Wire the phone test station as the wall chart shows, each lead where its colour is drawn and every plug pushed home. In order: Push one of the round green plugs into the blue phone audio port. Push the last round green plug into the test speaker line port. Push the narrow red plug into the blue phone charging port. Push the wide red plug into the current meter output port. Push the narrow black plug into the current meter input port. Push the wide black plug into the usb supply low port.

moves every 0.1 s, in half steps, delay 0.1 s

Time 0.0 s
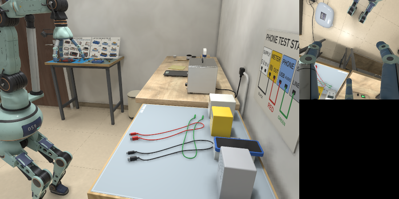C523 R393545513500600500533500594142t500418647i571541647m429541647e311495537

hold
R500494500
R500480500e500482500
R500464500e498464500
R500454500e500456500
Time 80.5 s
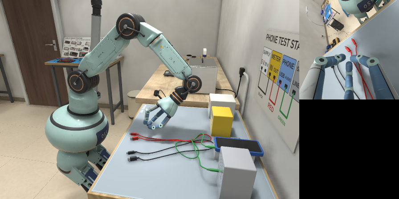C523 R499607437427566485564575518007t500484644i508505642m492505642e485508469

R486516517493502507500t500499501i500500501m500500501
R487512511t500493504i510507505m491507505
R487510507498500502500
R488508503t500498502
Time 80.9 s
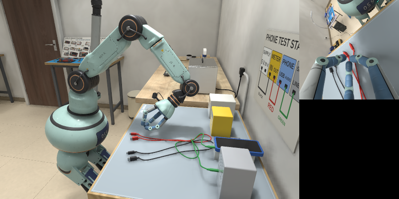C523 R496610441424562483561578514013t500483645i511506645m489506644e487510471

R488508503
R488508501
hold
R498502500
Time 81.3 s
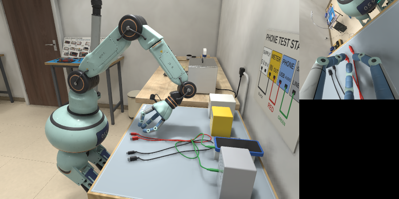C523 R494612441423562482560579514020t500482646i516509646m485509646e486509471

hold
hold
R482502502
R466506503
R458510502
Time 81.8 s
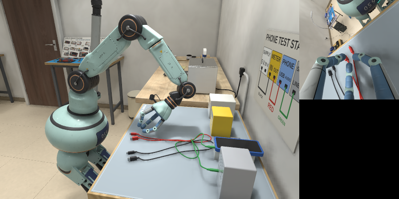C523 R492612441423562482560579514021t500482646i516509646m485509646e486509471

R464514502500498500500
R478518502
R492522501
R498520500
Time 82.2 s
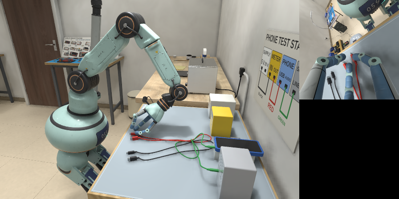C523 R485615442424562482560579515021t500482646i516509646m485509646e484507471

R500516500
hold
hold
Ri500502501m499502501
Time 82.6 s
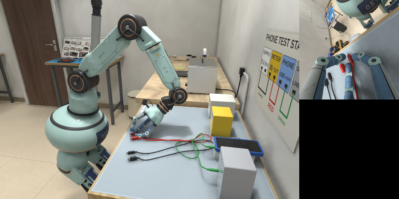C523 R484619442424562482560579515020t500482646i516508646m485508646e486509471

hold
R500502500500502500500t500505500i496500501m503500501
R500502496500512500500i496499500m504499500
R499502494500520500500t500505500i495499500m504499500
R499502494500516500500t500505500i495498500m505498500
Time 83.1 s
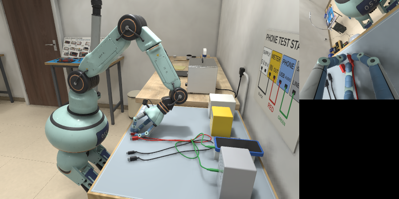C523 R485619442423562484561579512015t500485647i514507647m486507646e486509470

R500504496t500505500i495498500
Rt500505500i495498500m504498500
R498504500t500505500i499501500m500501500
Rt500501499i497500498m503500499
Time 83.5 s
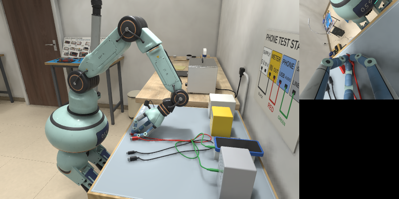C523 R485619441422562490561579508005t500491647i510504647m490504647e486510468

R498504498t500504497i493498496m507498497
hold
hold
R500498500
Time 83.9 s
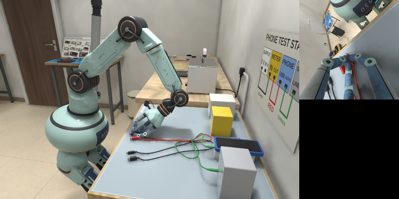C523 R484619441422562490561579508004t500491646i510503646m491504646e486511468

R500492500
R500484500
R500478500
R498476500
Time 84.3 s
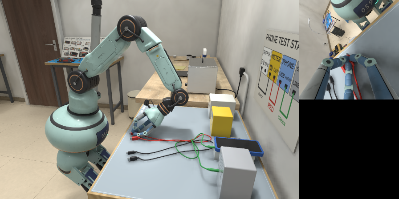C523 R484618441422562490561578508003t500492646i510504646m491504646e485509468

R500474500
R500480500
R500486500t500502499
hold
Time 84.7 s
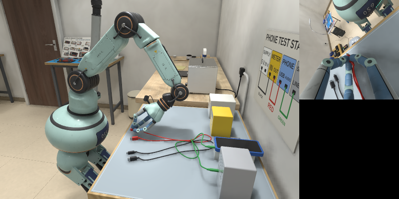C523 R484613441422562490562578508003t500492646i510504646m491504646e483506469

R500498500
Ri493498497
hold
R502500500498502498500t500504499i491497496m508498496
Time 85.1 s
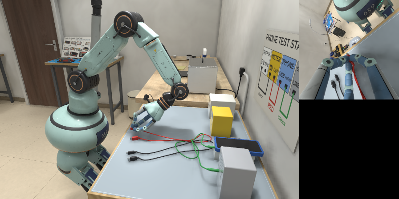C523 R484612441422562490561579508003t500492646i510504646m491504646e482506469

R508498495495506486500t500508496i486494492m513495492
R513496493489512473500t500511494i482492489m517492489
R517496490486520461500
R525496490484524455500t500508495i482492489
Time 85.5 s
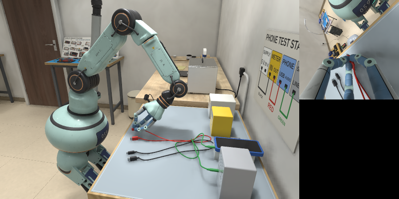C523 R486612440428569491569572501001t500494645i509504646m492504646e479503469

R527494487483526453500
R527494487483528453500
R525494488483530453500m516493490
R525496488486530455500
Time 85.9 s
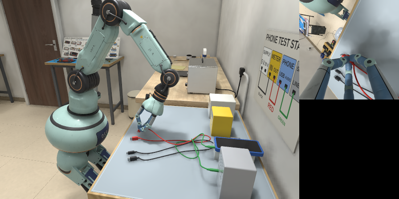C523 R492611438454588492587543478000t500494645i509503646m492504645e468494471

R527496487486532457500
R529496487486534457500
R531496487488534457500
R531496487490534457500
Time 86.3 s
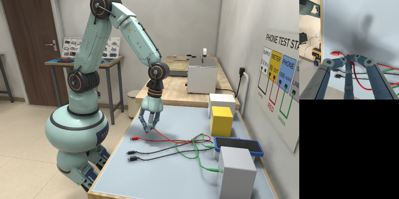C523 R499611435483598489588510453000t500494645i509503646m492504645e459488474

R531496487490536457500
R531498487492536457500t500508496i481493489
R531498487492536457500
R533498487494536458500
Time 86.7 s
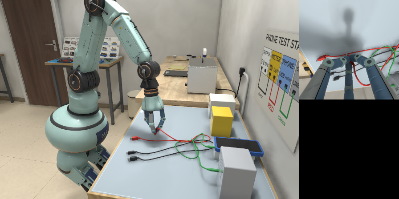C523 R507610432511598483570480431000t500494645i509503646m492504645e453485477

R535498487496538456500
R535500487496536458500
R535500485498536458500m517494490
R537500486500534456500
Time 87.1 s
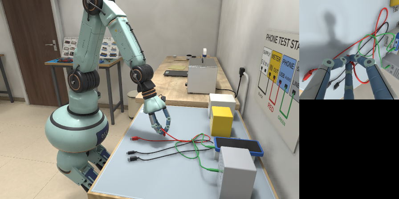C523 R515610428535590472538460417000t500494645i509503646m492504645e452485477

R539500488503532453500
R541500488505532453500
R541502486505532453500
R541502486503530453500t500507496i480494488
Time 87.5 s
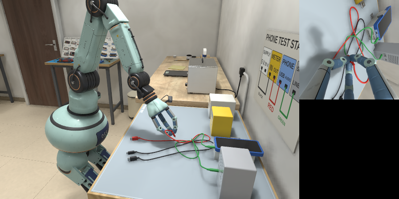C523 R524609425554575462500455411000t500494645i509503646m492504645e456487475

R541502486503528453500
R543502484503528451500
R545502484503526449500
R545502484503524447500
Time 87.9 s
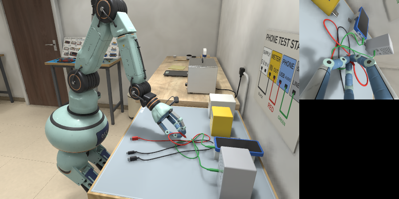C523 R534609421567555450466464413000t500494645i509504646m492504645e466493470

R545502484501522448500
R545504484499520448500
R543506484497514452500
R540510482496510460500
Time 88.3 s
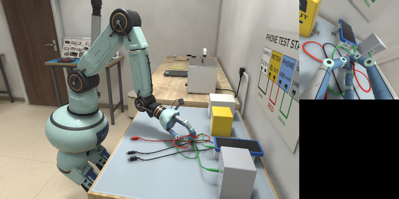C523 R544608417574528439441484421000t500494645i509504646m492504645e481506466

R536514478495506474500
R528516479t500509494i483492489m515492490
R515510487500502496500
hold
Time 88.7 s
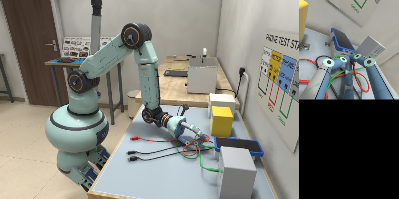C523 R551610412575512435435495424000t500494645i509504646m492504645e490518463

hold
R500500500
R502500500
R506500499498500498500
R508500501497502494500
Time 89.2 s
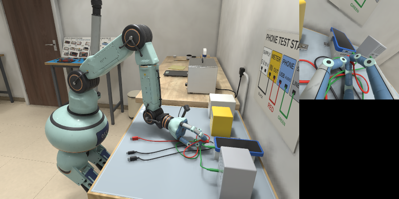C523 R552610412574511434434496425000t500494644i509503646m492503645e491518462

R510500501497504492500
R510500499497504492500
R508500499
R504502500
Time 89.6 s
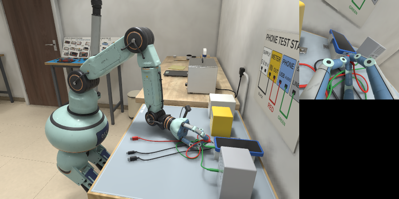C523 R554610412573507432432497426000t500495644i509503646m492503645e493521463

R504502498
hold
R502502498
R502502498
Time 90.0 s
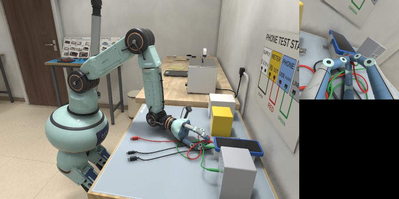C523 R555611411573506432432497427000t500495644i509503646m492503645e493522463

R502502496
R502502496
hold
R502502498
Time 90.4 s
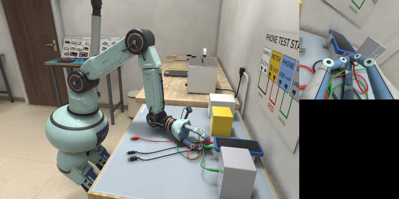C523 R555611411573506432432497427000t500495644i509503646m492503645e494523462

hold
R504502496
R500500500
hold
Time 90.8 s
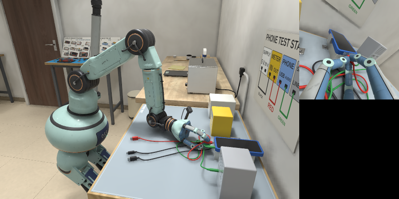C523 R555611410573506432432497427000t500495644i509503646m492503645e494523462

hold
hold
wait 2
R504500500t500511494i481491487m517492489
R506500497i480490486m519491488
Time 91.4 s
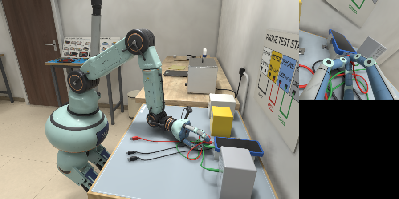C523 R555611410573506432432497427000t500495644i509503646m492503645e494523462

R508500497t500512493i479490486
R508500497
R508500497
R510500497
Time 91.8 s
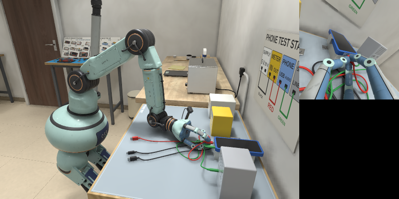C523 R556611410573506432432497427000t500495644i509503646m492504645e494523462

hold
hold
Rt500512493i478489485m521489486
R510500497t500513492i476488483m522488485
R512500497m522488484
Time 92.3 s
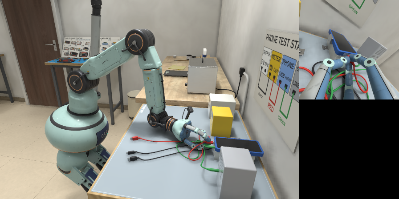C523 R556611410573506432432497427000t500496644i509504646m492504645e494523462

R514500497
R514500495
R516500494
R518502494
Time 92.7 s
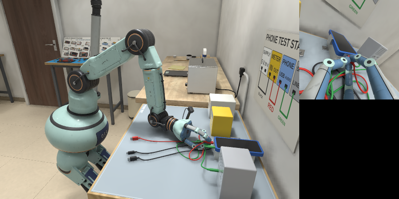C523 R556611410573506432432497427000t500497643i508504646m492503645e494523463

R517502492
R517500492
hold
hold
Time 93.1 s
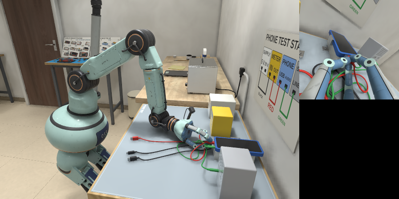C523 R558611410573506432432497427000t500497643i508504646m492503645e494523463

R508500495t500515490i473485479m526487481
R504500498t500516489i472485477m527486479
Rt500510493i479489484m520490486
Rt500497500i493497495m506498496
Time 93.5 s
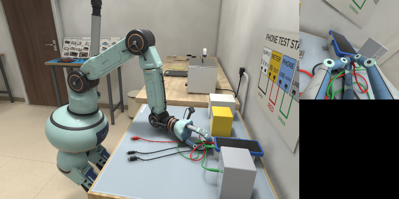C523 R557611410573506432432497427000t500497643i508504646m492503645e494523463

Rt500488503i504503500m496504501
Rt500487504i506505501m494506502
Rt500488503i506505501m494506502
Rt500495501i504503501
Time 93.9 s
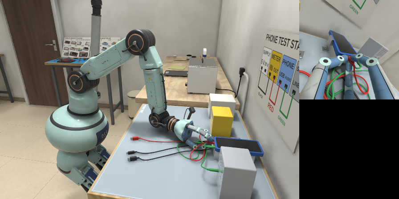C523 R558611410573506432432497427011t500488645i512507646m488507646e494523462

Rt500495502i501501500m497503501
Rt500495503
Rt500494503i499499500m498502501
hold
Rt500493503m498501501
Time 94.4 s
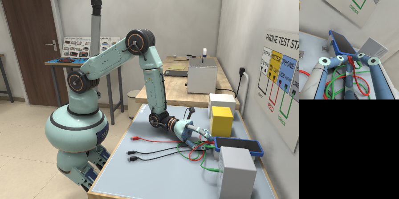C523 R558611410573506432432497427015t500487645i514508646m485509647e494523462

Rt500492503
R500500502m499500500
R489498513t500491504
R474494527t500489503i502501500m497501500
R465490532502504500500t500495501
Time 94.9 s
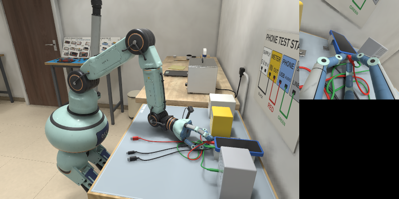C523 R556611412573506432432497427020t500480648i514508646m485509647e494523463

R463484530504512502500t500502498m499500499
R464470526508526503500t500505498i501501500m501499500
R466458521515542505500
R466456517517548506500
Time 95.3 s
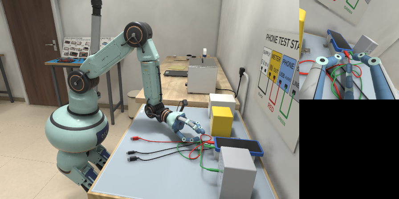C523 R547606417563511423423499436022t500480647i516509646m483509647e491516470

R466462517519550508500
R465472515519550508500
R465480515519552508500
R465488515519552508500
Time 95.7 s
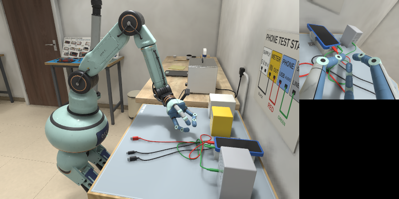C523 R539599420531524408405501468021t500481647i516509646m484509647e484505481

R464494518521554508500
R463498516521556508500
R463500514521554508500
R463500514521554508500
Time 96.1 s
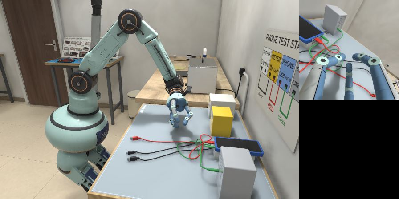C523 R529598424492538408400497507021t500481647i516509646m484509647e483503484

R463500514521556508500
R463500512521554508500
R463500510521554508500
R461500510521554508500
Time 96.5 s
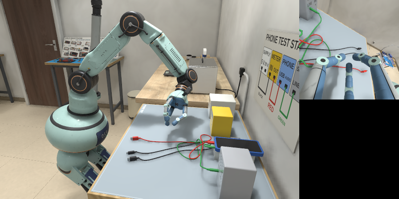C523 R520598427456550425411488544021t500481647i516509646m484509647e485506482

R461502510519554508500
R459510510519556510500
R461520508521554508500
R460532506521554508500
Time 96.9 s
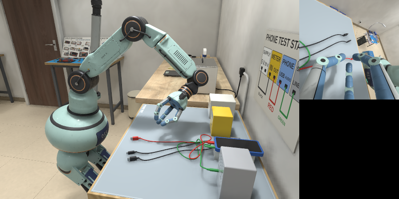C523 R510599431428555457437475573021t500481647i516509646m484509647e489511476

R458542506519552508500
R458546506517548508500
R460544506515542507500
R462536502510526503500
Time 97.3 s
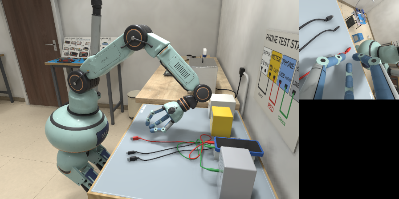C523 R501608433416554494469461587021t500481647i516509646m484509647e492519465

R468526497506512501500
R482512498
R494504501
hold
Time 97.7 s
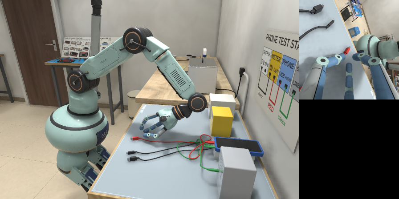C523 R496613434415553504477457587021t500481647i516509646m484509647e492521460

hold
R482502498500502500500
R463504496500504500500
R459508494500504498500
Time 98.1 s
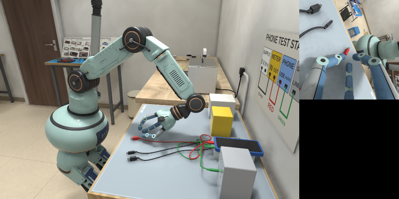C523 R493613434415553504478457588021t500481647i516509646m484509647e491520460

R463512496500504500500
R476518496
R490522497
R500520500
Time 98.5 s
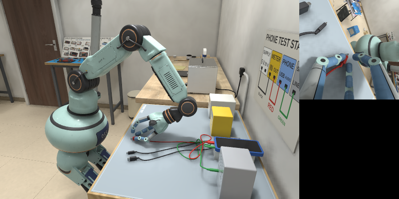C523 R486616433415553506480457588021t500481647i516509646m484509647e489519458

R502514500
R500508500
R500506502500500498500
Rm499499500
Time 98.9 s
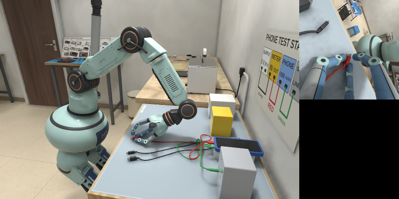C523 R486618432415553506480458588020t500483646i516509646m485510647e490520458

hold
Rt500503501i496497500m504496500
R502504502
R502502502t500504501m504496500
Rt500504501i496498500m505496500
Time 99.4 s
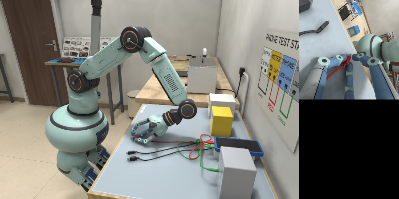C523 R486618432415553506480458588014t500485646i513508647m488508647e490520458

R502502502t500505500i496498500m505497500
Rt500500499i496498500m501499499
R500504502t500499499i495497500
Ri497499500
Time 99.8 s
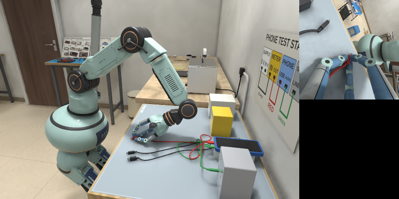C523 R487618432415553506480458588008t500488647i509505647m490507648e490520458

Rt500505499i496498498m507495497
R502504500t500507498i495497496m509494496
Rt500506498
R500498500i494497496m507494497
R500492500
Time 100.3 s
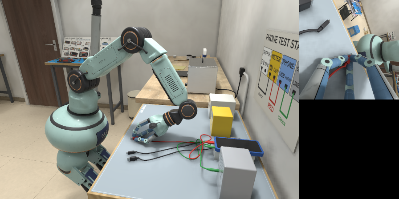C523 R487619432415553506480458588006t500489647i509505647m491507647e490521458

R500484500i496498498m505494497
R500478500t500504498i498499499
R500476500
R500474500
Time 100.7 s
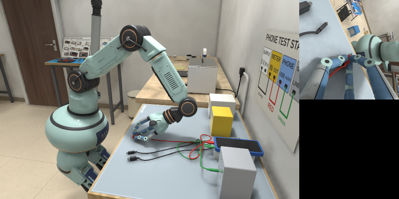C523 R487616433416553506480458588005t500488647i507504646m491506648e489518458

R500478500m505495497
R500488500
R500494500
hold
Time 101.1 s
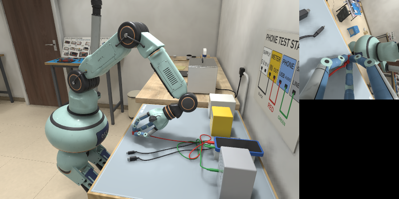C523 R487611433416553506480458588005t500488647i508504646m491506648e487516459

hold
hold
R508498503499490488500t500508496i495497497m509493494
R518498504500480476500t500511495i492495495m512491492
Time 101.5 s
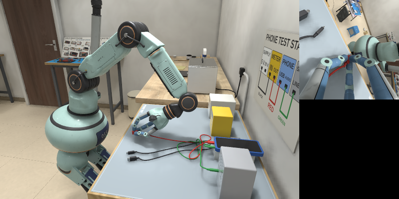C523 R487611432416554506479458588005t500488647i508504646m491506648e487516459

R525494508499472466500t500512494i491494494m513490491
R529494507500466462500
R533494507500462460500t500513493i490494494m514489490
R533494507500460458500t500514493i489493493m515488489
